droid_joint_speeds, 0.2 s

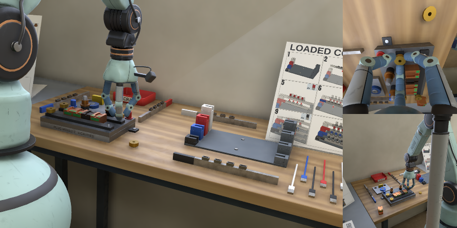R joints 4 21 124 1 28 -150, 382 -24 57, 0 0 -100, -82 57 0, 20, tips 0 -18 146, 16 9 146, -15 9 146. Torso joints 286. Base. Camera -483 -500 381, 89 34 -31, 37 -92 7

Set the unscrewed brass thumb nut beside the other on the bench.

[0.00, -0.01, -0.01, 0.01, 0.03, -1.09, 0.96, 0.000, 0.000, 0.000, 0.000, 0.000, 0.000, 0.000, 0.000, 0.000, 0.000, 0.000, 0.000, 0.00]
